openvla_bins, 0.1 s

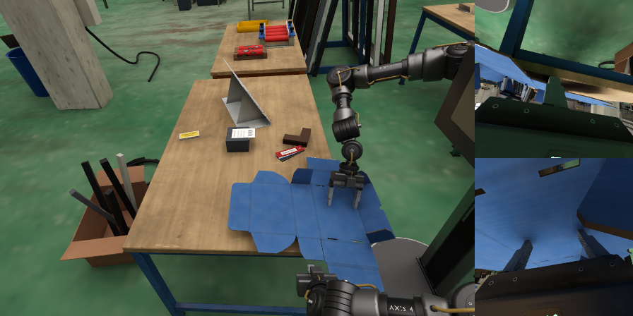R 400 174 1024, -10 98 19, 99 11 1, 90. L 229 347 833, 10 -4 99, -99 2 10, 0. Base. Camera 1633, -9 -75 -65

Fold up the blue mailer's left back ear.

128 128 128 128 128 128 208 128 120 137 128 128 128 0 128 128 128
